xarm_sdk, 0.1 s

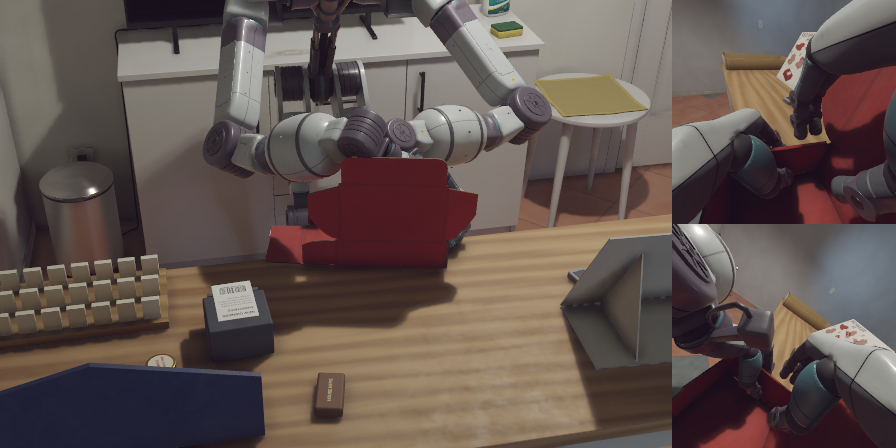R 793 76 890, 7 15 -99, 10 98 16, 51, tips 22 22 153, 30 94 155, 6 94 155. L 772 119 808, 58 -13 -80, -22 -98 0, 4, tips 21 -45 152, 30 -69 154, 6 -70 154. Base. Camera 2344 -413 1902, -83 15 -54, 18 98 0
right.set_servo_cartesian([793.3, 76.0, 889.9, 170.9, 2.8, 173.9])
right.set_gripper_position(368)
right.move_thumb(21.5, 21.8, 153.2)
right.move_index(29.7, 93.5, 155.0)
right.move_middle(5.5, 93.9, 154.6)
left.set_servo_cartesian([772.3, 119.2, 807.6, 180.0, -36.7, -12.5])
left.set_gripper_position(27)
left.move_thumb(21.3, -45.5, 151.7)
left.move_index(30.4, -69.1, 153.6)
left.move_middle(6.5, -70.0, 153.7)
base.move(0.0, 0.0, 0.0)

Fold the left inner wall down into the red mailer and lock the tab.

right.set_gripper_position(367)
right.move_thumb(21.6, 21.8, 153.2)
right.move_index(29.7, 93.7, 155.0)
right.move_middle(5.5, 94.1, 154.6)
left.set_servo_cartesian([770.3, 119.7, 809.5, 179.9, -36.6, -12.4])
left.set_gripper_position(0)
left.move_thumb(25.0, -64.7, 144.5)
left.move_index(29.5, -56.2, 148.5)
left.move_middle(6.7, -62.1, 149.7)
base.move(-0.1, 0.0, 0.0)
